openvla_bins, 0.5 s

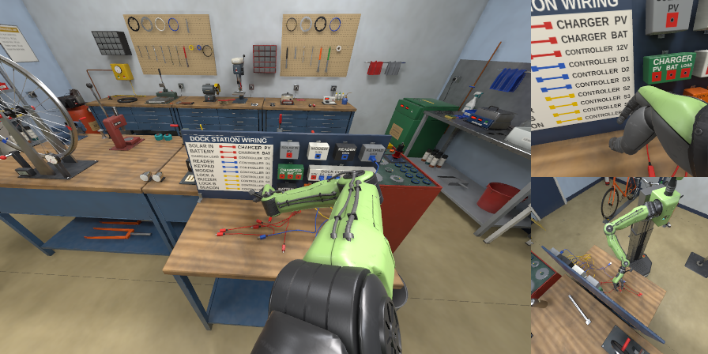R -39 94 844, -52 37 77, 46 -63 62, 16, tips 15 25 125, 15 69 125, 6 43 74, -10 40 66. Base. Head -60 36. Camera 723, 0 -81 -58

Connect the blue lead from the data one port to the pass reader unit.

132 127 125 129 128 129 40 128 128 128 128 128 128 128 128 128 128 128 128 132 128 126 128 128
